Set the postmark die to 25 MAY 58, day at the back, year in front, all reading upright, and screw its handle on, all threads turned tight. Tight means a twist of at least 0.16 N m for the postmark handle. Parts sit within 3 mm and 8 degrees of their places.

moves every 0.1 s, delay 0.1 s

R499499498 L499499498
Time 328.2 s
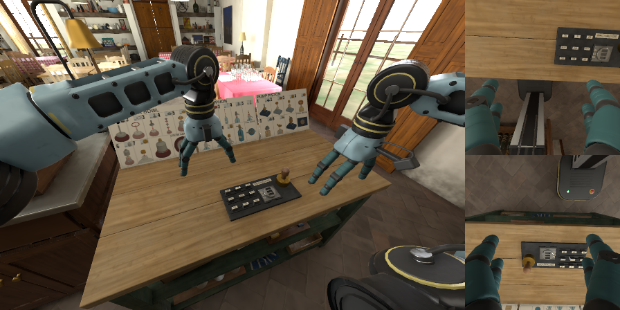C539 R568571317500600500407500463112t519434631i519566631m481566631r481434631e615524257 L484566328500600500593500538112t519566631i519434631m481434631r481566631e434524272

B500498500
B499491499
L500500499 B498482499
B497472499
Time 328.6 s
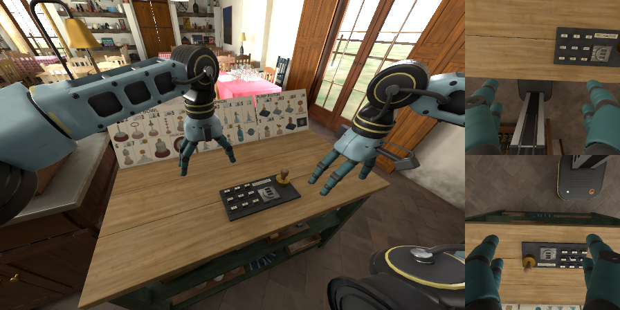C539 R568570317500600500407500463112t519434631i519566631m481566631r481434631e616524257 L484566329500600500593500538112t519566631i519434631m481434631r481566631e434524272

R505501500 B496464498
B495457497
B494451497
B493446497
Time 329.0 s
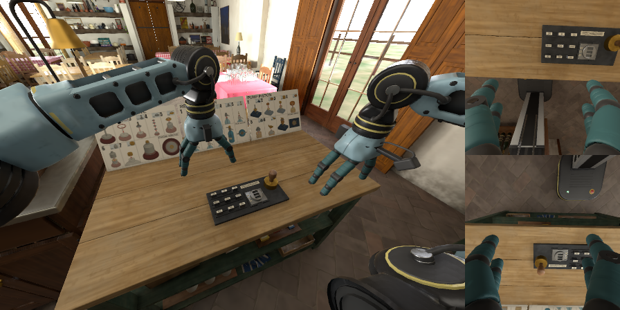C539 R568570317500600500407500463112t519434631i519566631m481566631r481434631e613524257 L484566329500600500593500538112t519566631i519434631m481434631r481566631e432524271

B493443496
B493442496
B493442496
B494443497
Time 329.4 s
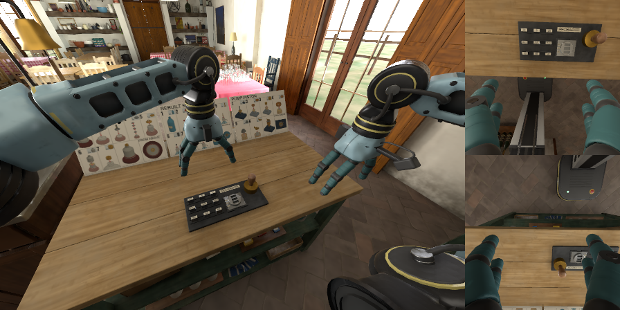C539 R568571317500600500407500463112t519434631i519566631m481566631r481434631e612524256 L484566329500600500593500538112t519566631i519434631m481434631r481566631e431524271

B494446497
B495451497
B495457497
L498499497 B496464498
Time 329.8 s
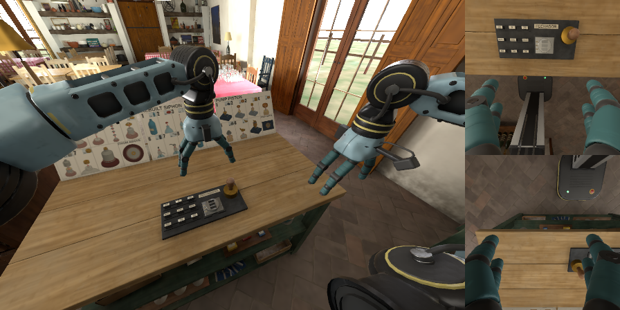C539 R568571317500600500407500463112t519434631i519566631m481566631r481434631e612524256 L483566328500600500593500538112t519566631i519434631m481434631r481566631e430524271

B497472499
B498481499
B499491499
hold
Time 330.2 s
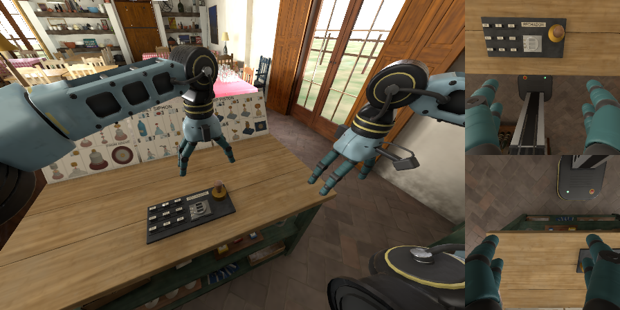C539 R567571316500600500407500463112t519434631i519566631m481566631r481434631e614524257 L483566328500600500593500538112t519566631i519434631m481434631r481566631e431524271

hold
L494505500503500501500t500492500i500508500m500508500r500492500
L491512503506500503500t500488500i500512500m500512500r500488500
L482523508509500504500t500489500i500511500m500511500r500488500
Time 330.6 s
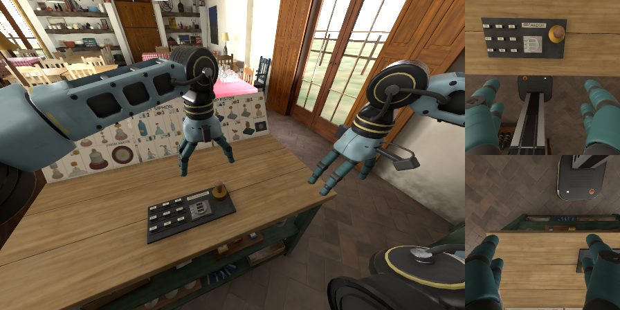C539 R568570317500600500407500463112t519434631i519566631m481566631r481434631e616524257 L483567329499600501593500538107t519561631i519438631m481438631r481562631e434524272

L472532512510500504500t500489500i500511500m500511500r500489500
L461541516511500504500t500489500i500511500m500511500r500489500
L456547519511500504500t500489500i500511500m500511500r500489500
L454551520511500504500t500489500i500511500m500511500r500489500
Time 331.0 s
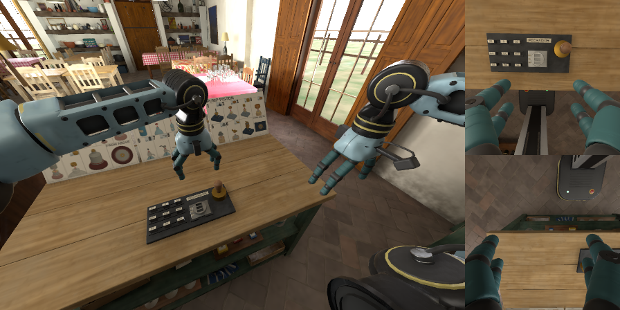C539 R568571317500600500407500463112t519434631i519566631m481566631r481434631e615524257 L474578333495599512593500538078t519546631i519452631m481452631r481548631e425526271

L454552521510500504500t500489500i500511500m500511500r500489500
L454552520510500504500t500489500i500511500m500511500r500489500
L454553520511500504500t500488500i500511500m500511500r500489500
L454553520511500504500t500493500i500512500m500512500r500488500
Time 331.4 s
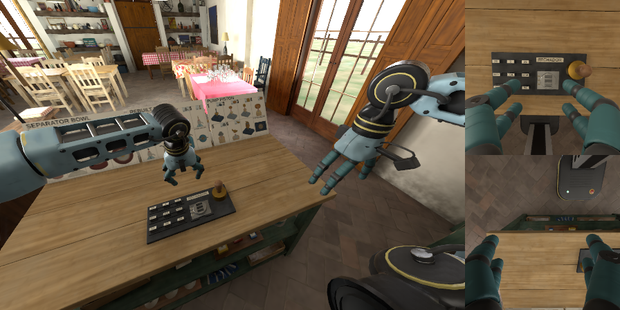C539 R568571317500600500407500463112t519434631i519566631m481566631r481434631e615524257 L459594341490597523593500538052t519532631i519465632m481465632r481535632e417533270

L455554519511501504500t500494500i500505500m500505500r500495500
L458555518511501504500i500506499m500506499r500494499
L463554516511500504500t500495499i500506499m500506499r500494499
L470550512510500504500t500490497i500515496m500515496r500485496
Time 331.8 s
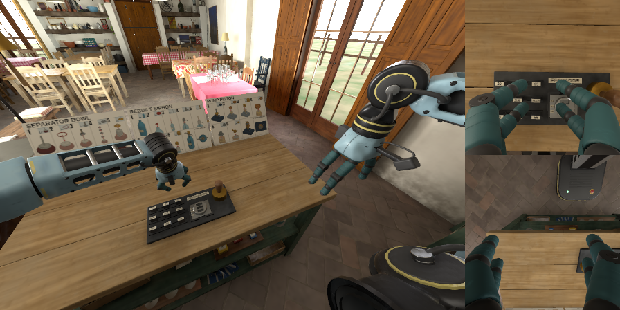C539 R568570317500600500407500463112t519434631i519566631m481566631r481434631e616524257 L446612348487593534593500537035t519525631i519473631m481473631r481526631e410541269

L478543509509500503500t500500499i500501500m500501500r500499500
L486534505t500503501e500515502
L493525502504500501500
L497515500
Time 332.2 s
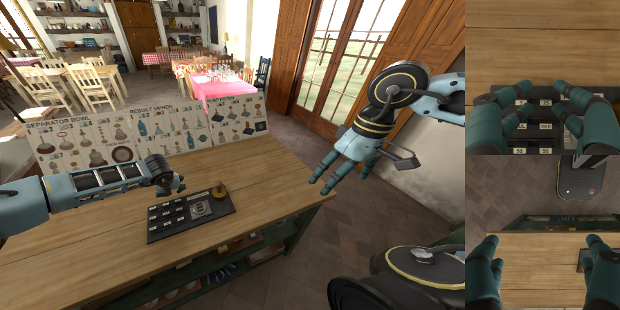C539 R568570317500600500407500463112t519434631i519566631m481566631r481434631e616524257 L439625351484590541593500537030t519523631i519477631m481477631r481522631e408548269

hold
hold
hold
hold
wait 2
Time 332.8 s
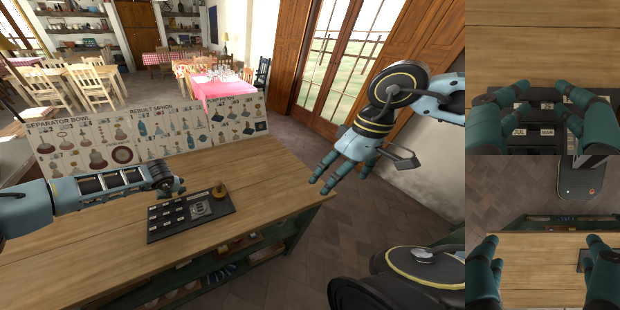C539 R568570317500600500407500463112t519434631i519566631m481566631r481434631e616524257 L438628351483589542593499537032t519524631i519476631m481476631r481524631e409549269

L500499498
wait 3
L503505499
L506511499
L507518499
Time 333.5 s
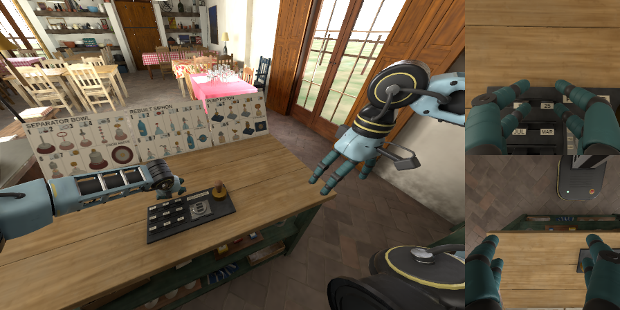C539 R568570317500600500407500463112t519434631i519566631m481566631r481434631e616524257 L439628351483589542593499537032t519524631i519476631m481476631r481524631e409549269

L506521499
L503520499500500501500
L501516498
L500510498
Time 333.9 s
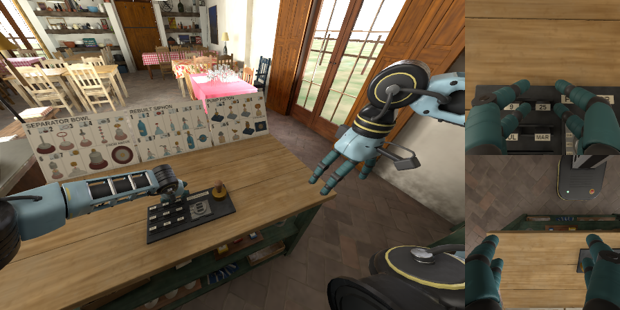C539 R568570317500600500407500463112t519434631i519566631m481566631r481434631e616524257 L441634351483589542593500537032t519524631i519476631m481476631r481524631e411552271

hold
hold
hold
hold
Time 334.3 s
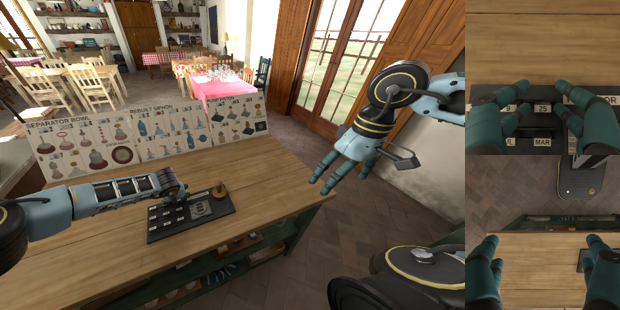C539 R568570317500600500407500463112t519434631i519566631m481566631r481434631e616524257 L441637351483589542593501537032t519524631i519476631m481476631r481524631e412554271

Lm500506502r500494502
hold
Lm500507501r500493501
Lm500509499r500491499
Lm500510499r500490499
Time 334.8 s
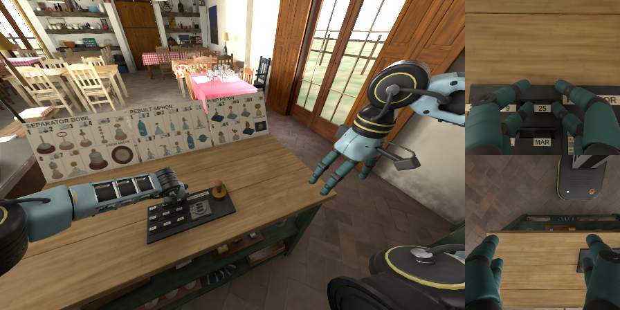C539 R568570317500600500407500463112t519434631i519566631m481566631r481434631e616524257 L441637351483589542593500537032t519524631i519476631m481481633r481520633e412554271

Lm500510498
Lr500490498
L499500499
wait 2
L499493499
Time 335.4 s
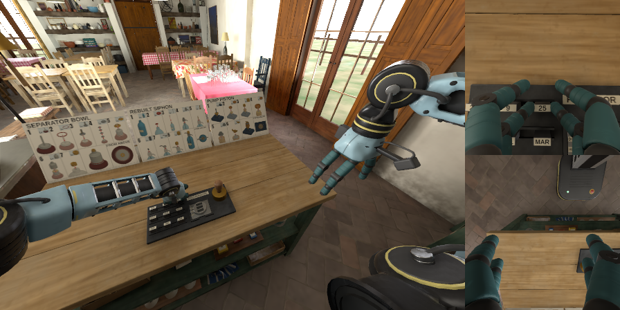C539 R568570317500600500407500463112t519434631i519566631m481566631r481434631e616524257 L441637351483589542593500537032t519524631i519476631m481482634r481519634e412554271

L500486499
L502477498
L506471497
L517473495
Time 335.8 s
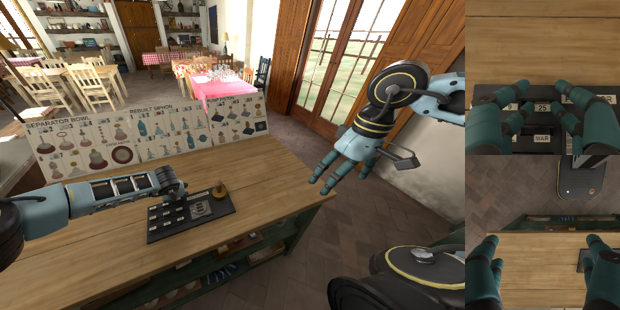C539 R568570317500600500407500463112t519434631i519566631m481566631r481434631e616524257 L441634351483589542593500537032t519524631i519476631m481482634r481519634e411552271

L529479493
L542488491
L547495490
L546500490
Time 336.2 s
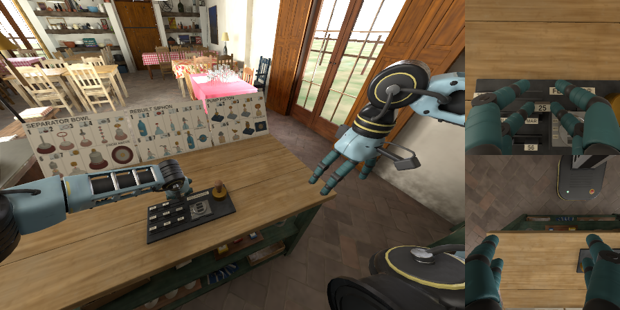C539 R568570317500600500407500463112t519434631i519566631m481566631r481434631e616524257 L449627350483589542593500537032t519524631i519476631m481482634r481519634e414548272

L539504491
L527508493
L516510495500500499500
L508508497
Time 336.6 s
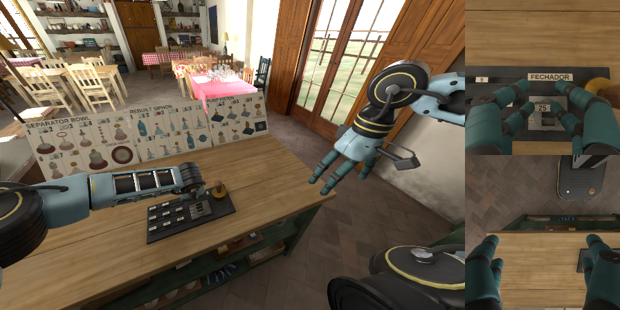C539 R568570317500600500407500463112t519434631i519566631m481566631r481434631e615524257 L462628347482589542593501537032t519524631i519476631m481482634r481519634e420549275

hold
hold
hold
hold
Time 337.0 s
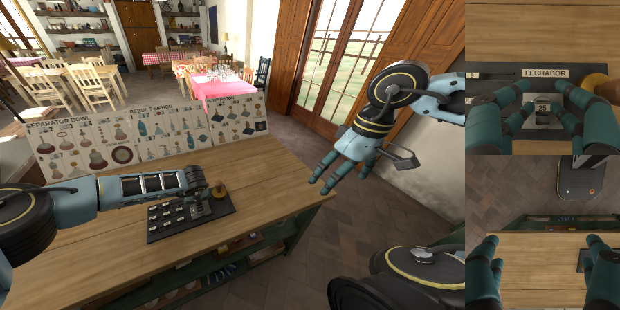C539 R568570317500600500407500463112t519434631i519566631m481566631r481434631e616524257 L464630347483589542593500537032t519524631i519476631m481482634r481519634e422551275

L500500499
L500503499500501500500
L500505499500502500500
L500506499
L500506499
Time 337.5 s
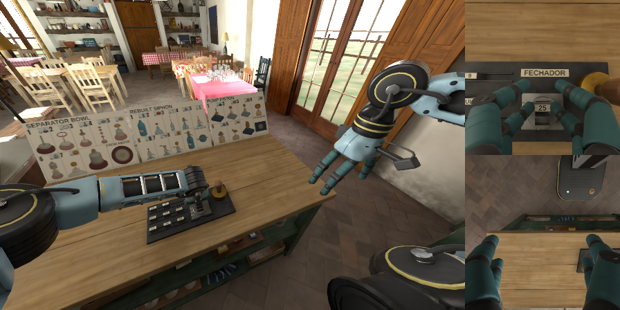C539 R568570317500600500407500463112t519434631i519566631m481566631r481434631e616524257 L464631347484589542593500536032t519524631i519476631m481482634r481519634e422551275

L500506498
L500506498
L500507499
L499499499m500504499
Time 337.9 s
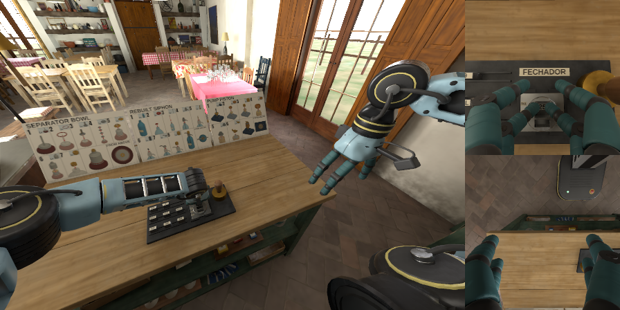C539 R568570317500600500407500463112t519434631i519566631m481566631r481434631e615524257 L464633347484589542593500536032t519524631i519476631m481488632r481511632e422552276

L499499499
hold
hold
hold
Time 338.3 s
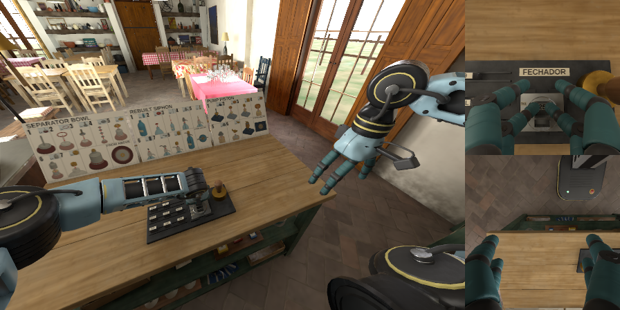C539 R568570317500600500407500463112t519434631i519566631m481566631r481434631e616524257 L464633347484589542593500536032t519524631i519476631m481488632r481511632e422552275

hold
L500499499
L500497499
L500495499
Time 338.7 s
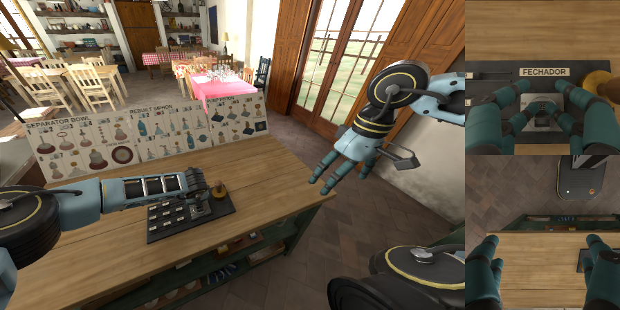C539 R568570317500600500407500463112t519434631i519566631m481566631r481434631e616524257 L464633347484589542593500536032t519524631i519476631m481488632r481512632e422552276

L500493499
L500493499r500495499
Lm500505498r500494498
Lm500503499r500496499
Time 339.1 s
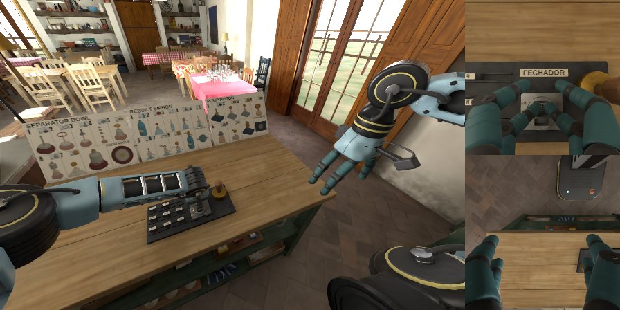C539 R568570317500600500407500463112t519434631i519566631m481566631r481434631e616524257 L464631347484589542593500536032t519524631i519476631m481491631r481509632e422551275

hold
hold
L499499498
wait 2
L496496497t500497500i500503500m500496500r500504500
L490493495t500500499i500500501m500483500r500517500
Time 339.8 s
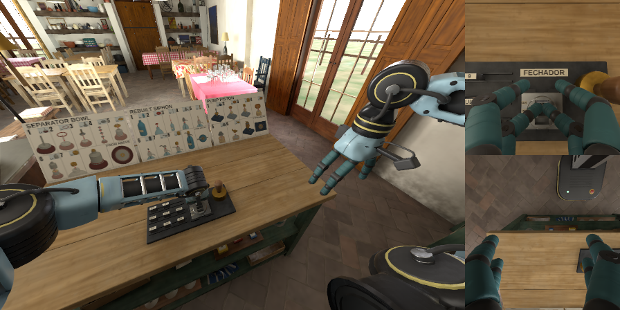C539 R568570317500600500407500463112t519434631i519566631m481566631r481434631e615524257 L464630347484589542593500536032t519524631i519476631m481492631r481507631e422551275

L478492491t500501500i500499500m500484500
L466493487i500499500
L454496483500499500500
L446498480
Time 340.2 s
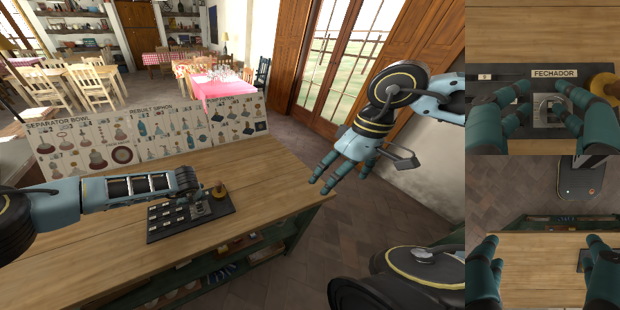C539 R568570317500600500407500463112t519434631i519566631m481566631r481434631e615524257 L457628344484589542593500536032t519524631i519476631m481477631r481523631e417549273

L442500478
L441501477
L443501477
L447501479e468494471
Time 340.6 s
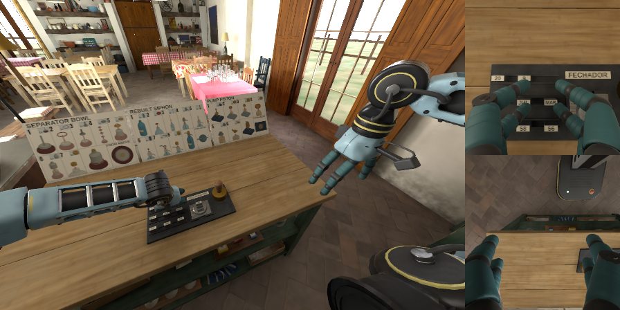C539 R568570317500600500407500463112t519434631i519566631m481566631r481434631e616524257 L439628338484589543593500536032t519524631i519476631m481476631r481524631e403547265

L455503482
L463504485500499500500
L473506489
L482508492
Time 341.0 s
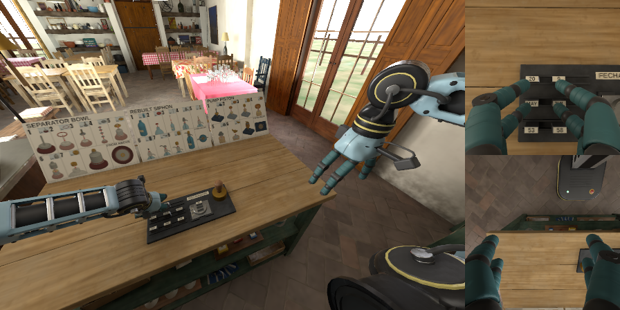C539 R568570317500600500407500463112t519434631i519566631m481566631r481434631e616524257 L425629333484589543593500537032t519524631i519476631m481476631r481524631e394545256

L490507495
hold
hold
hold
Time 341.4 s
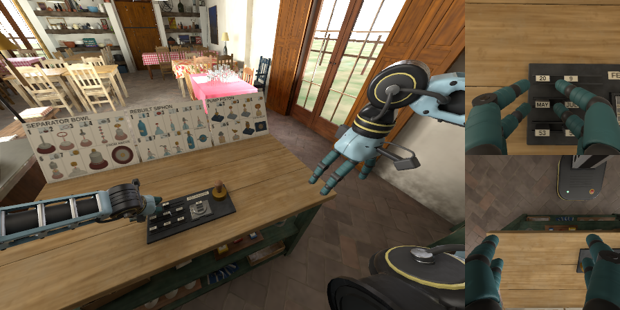C539 R568570317500600500407500463112t519434631i519566631m481566631r481434631e616524257 L422632331483589542593500537032t519524631i519476631m481476631r481524631e391546254

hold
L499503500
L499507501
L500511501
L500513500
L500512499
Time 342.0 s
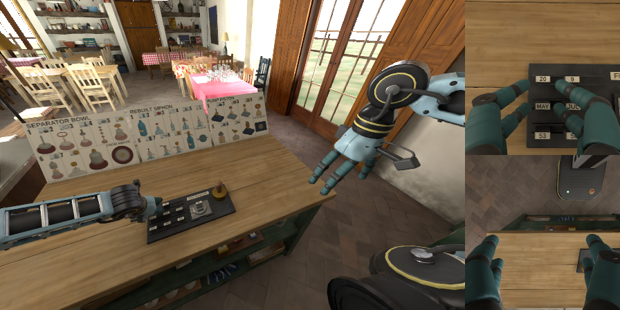C539 R568570317500600500407500463112t519434631i519566631m481566631r481434631e616524257 L422633332483589542593500537032t519524631i519476631m481476631r481524631e392547254

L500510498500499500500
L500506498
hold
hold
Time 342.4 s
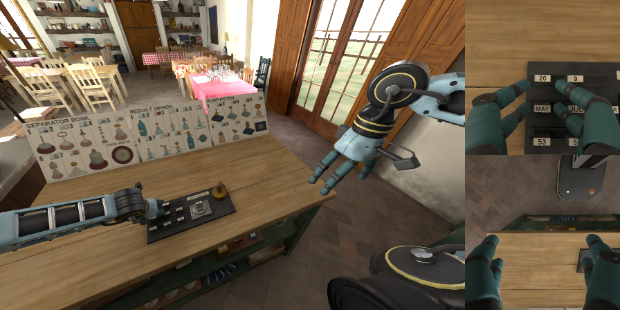C539 R568570317500600500407500463112t519434631i519566631m481566631r481434631e616524257 L422637332483589542593500538032t519524631i519476631m481476631r481524631e392549255

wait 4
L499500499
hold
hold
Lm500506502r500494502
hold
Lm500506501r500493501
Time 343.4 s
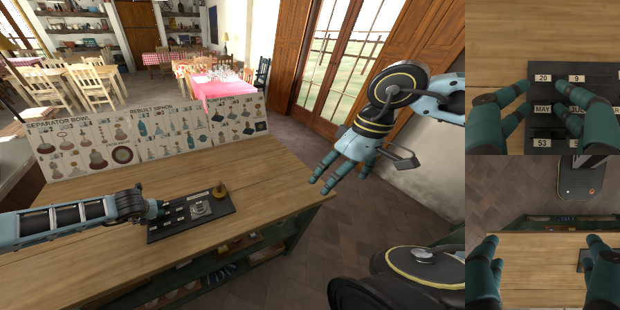C539 R568570317500600500407500463112t519434631i519566631m481566631r481434631e616524257 L422637332483589542593500538032t519524631i519476631m481477631r481523632e392549255

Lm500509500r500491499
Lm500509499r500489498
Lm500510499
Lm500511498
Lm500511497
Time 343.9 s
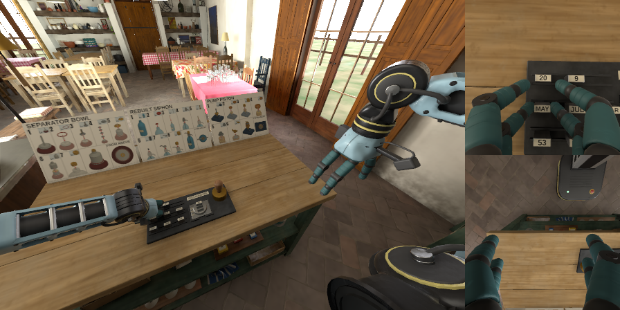C539 R568570317500600500407500463112t519434631i519566631m481566631r481434631e616524257 L422637332483589542593500538032t519524631i519476631m481482634r481519634e392549255

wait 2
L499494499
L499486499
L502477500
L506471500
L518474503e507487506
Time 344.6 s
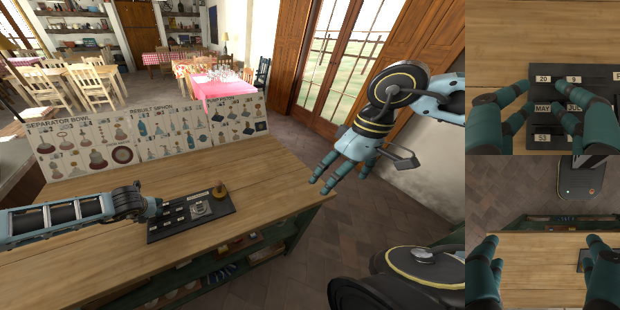C539 R568570317500600500407500463112t519434631i519566631m481566631r481434631e616524257 L422633332483589542593500538032t519524631i519476631m481482634r481519634e392548254

L530480507e516490516
L545489511e526495526
L555494514e534499532
L562497516
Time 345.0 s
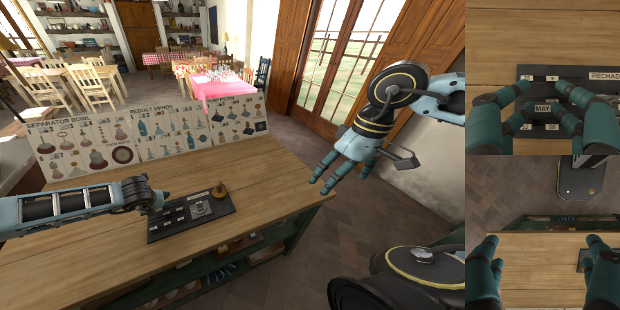C539 R568570317500600500407500463112t519434631i519566631m481566631r481434631e616524257 L430627334483589542593500538032t519524631i519476631m481482634r481519634e395544258

L563499516
L561499515
L557500513
L549502511
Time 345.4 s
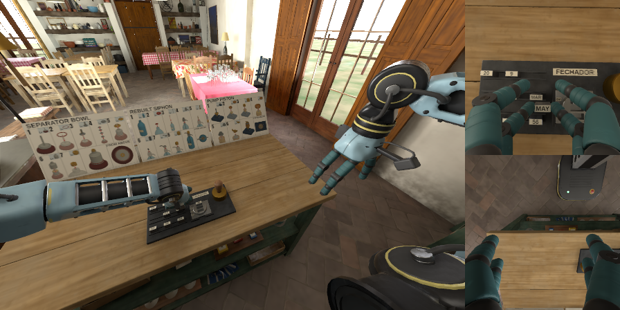C539 R568570317500600500407500463112t519434631i519566631m481566631r481434631e616524257 L451627340482589542593500538032t519524631i519476631m481482634r481519634e408546268

L540504508
L528507506
L517509503
L508508501
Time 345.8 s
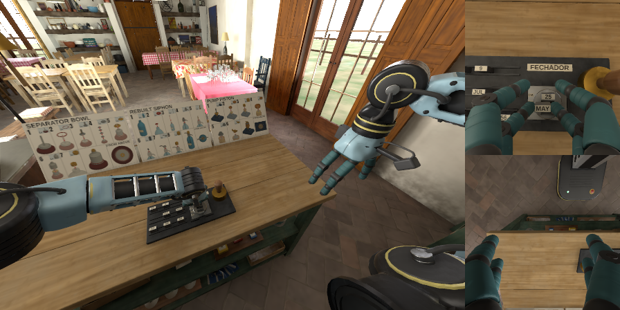C539 R568570317500600500407500463112t519434631i519566631m481566631r481434631e615524257 L464628343482589542592500538032t519524631i519476631m481482634r481519634e419549274

hold
hold
hold
hold
hold
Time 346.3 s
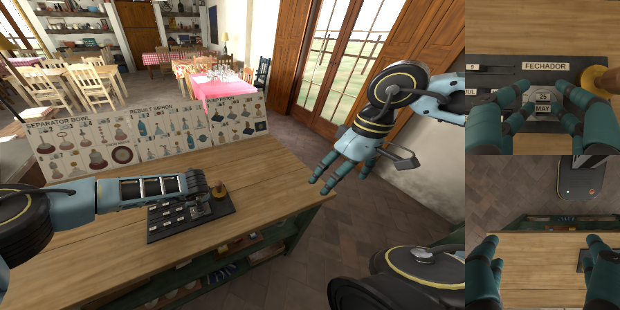C539 R568570317500600500407500463112t519434631i519566631m481566631r481434631e616524257 L465630343483589542593500538032t519524631i519476631m481482634r481519634e421550275

L499501499500501500500
L499503499
L499505499
L499505499
L500506499
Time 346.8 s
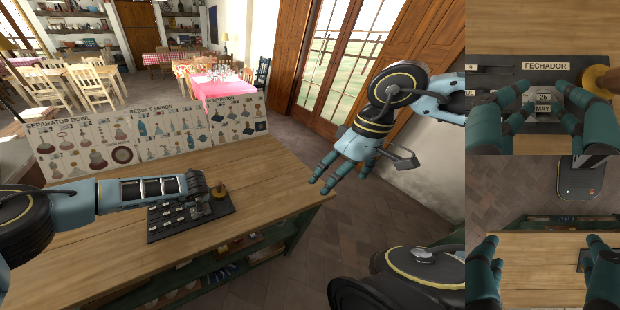C539 R568570317500600500407500463112t519434631i519566631m481566631r481434631e616524257 L465632344483589542593500537032t519524631i519476631m481482634r481519634e421551275

L500506499
L500507499
L500506499
hold
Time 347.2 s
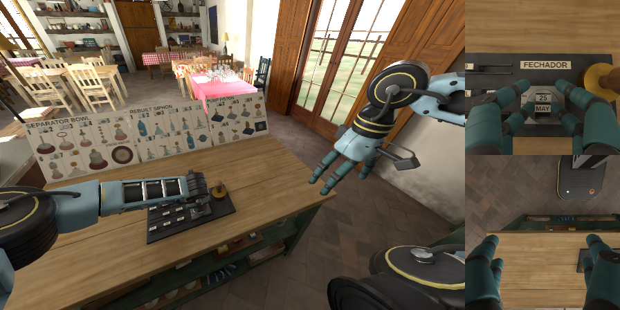C539 R568570317500600500407500463112t519434631i519566631m481566631r481434631e615524257 L465634344483589542593500537032t519524631i519476631m481482634r481519634e421552275

L499501498
L499500498
hold
hold
Lm500505499r500495499
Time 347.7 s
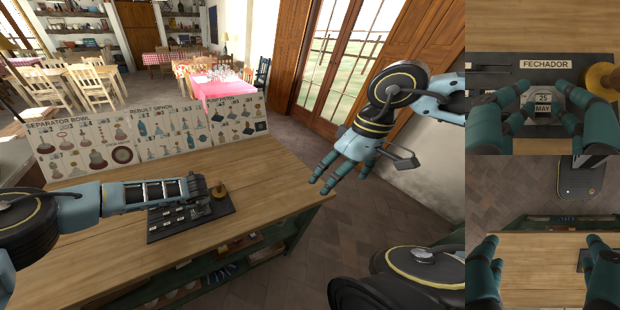C539 R568570317500600500407500463112t519434631i519566631m481566631r481434631e615524257 L465635344483589542593500537032t519524631i519476631m481482634r481519634e422553275

Lm500499500r500499500
Lt500502500i500498500m500498500r500502500
L500498499t500505500i500495500m500496499r500504499
L499493499t500501500i500499500
L498487498t500498500i500501500m500496499r500504499
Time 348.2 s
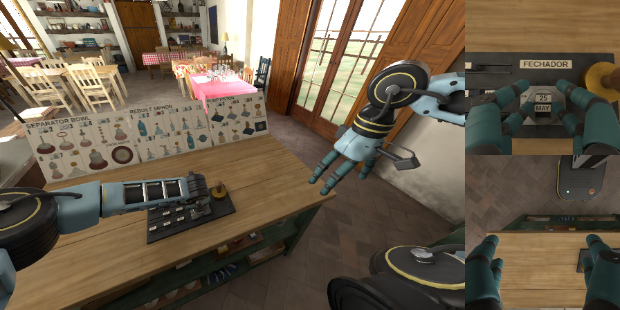C539 R568570317500600500407500463112t519434631i519566631m481566631r481434631e616524257 L465635344483589542593500537034t519525631i519475631m481480634r481521634e422553275

L491483493m500493499r500506499
L482482487i500502500m500496498r500503498
L468487479m500499498r500500498
L457492472
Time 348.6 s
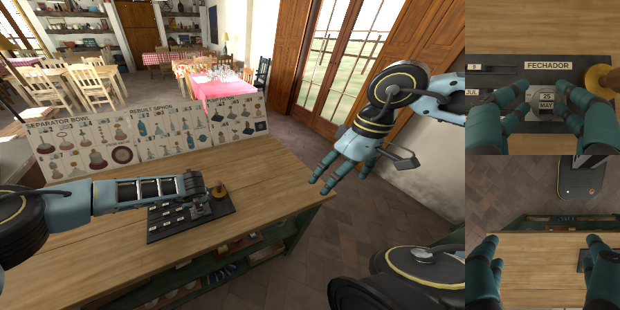C539 R568571317500600500407500463112t519434631i519566631m481566631r481434631e615524257 L463630342483589542593500537034t519525631i519475631m481474632r481526633e418550274

L450498467e457486474
L449500466m500501500r500499500
L454503469r500499500
L462505473
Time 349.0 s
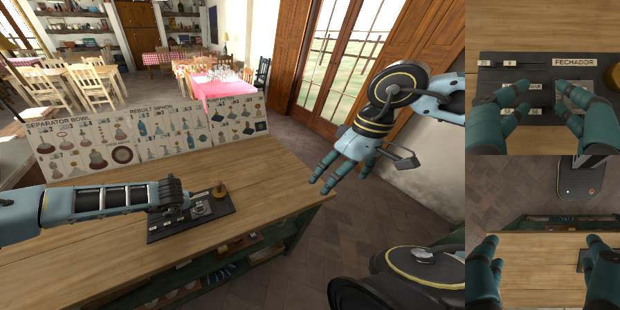C539 R568570317500600500407500463112t519434631i519566631m481566631r481434631e616524257 L449628334483589543593500537033t519525631i519476631m481475631r481525631e405545266

L472507480
L481508486
L490507492
L495504496
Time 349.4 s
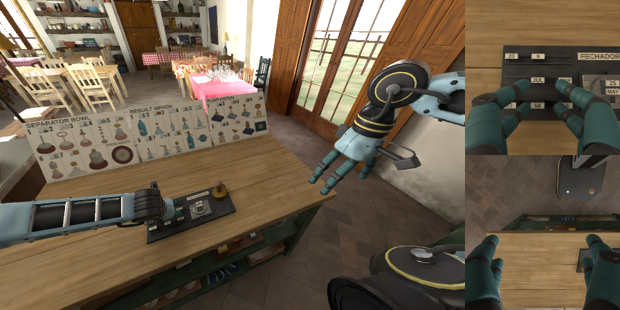C539 R568570317500600500407500463112t519434631i519566631m481566631r481434631e616524257 L439630327483589543593500537033t519524631i519476631m481476631r481524631e397544260

hold
hold
hold
L499504499
L499508499
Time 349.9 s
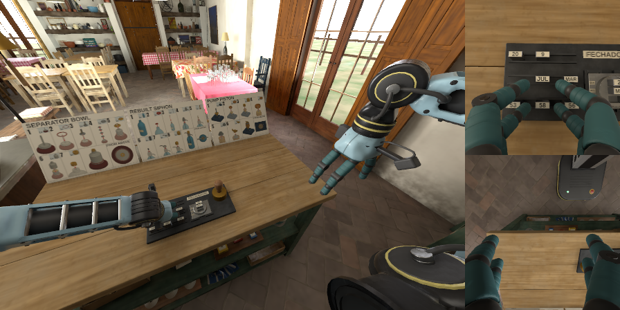C539 R568570317500600500407500463112t519434631i519566631m481566631r481434631e616524257 L438631326483589542593500537033t519524631i519476631m481476631r481524631e396545259

L499512499
L500513499
L500512499
L500510499
